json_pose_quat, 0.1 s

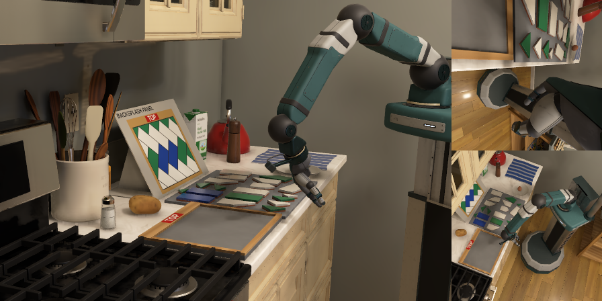R 482 40 74, -36 58 -74, -48 -79 -38, 27, tips 16 17 125, 15 75 125, 6 44 74. Base. Camera 1524 1308 540, -49 -85 -20, -87 50 3
{"arm": {"position": [0.482, 0.040, 0.074], "rotation": [0.263, -0.912, 0.192, 0.251], "gripper": 0.027, "thumb": [0.016, 0.017, 0.125], "index": [0.015, 0.075, 0.125], "middle": [0.006, 0.044, 0.074]}, "base": [0.000, 0.000, 0.000]}

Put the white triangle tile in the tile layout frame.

{"arm": {"position": [0.492, -0.010, 0.065], "rotation": [0.246, -0.886, 0.305, 0.249], "thumb": [0.015, 0.017, 0.125], "index": [0.015, 0.076, 0.125], "middle": [0.006, 0.044, 0.075]}}
